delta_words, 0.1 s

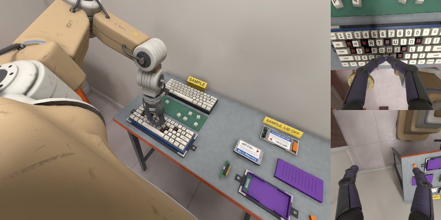R 515 350 -186, 0 100 0, -67 0 74, 126, tips 0 -74 146, 0 74 147. L -45 514 359, 0 100 0, 82 0 -58, 2, tips 0 10 146, 0 -9 147. Base. Head 48 50. Camera 570, 0 77 64, 100 0 0

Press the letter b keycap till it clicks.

R right 0 tipaway 0 L down 1 close 2t500496500i500505499 B500500500 E499500
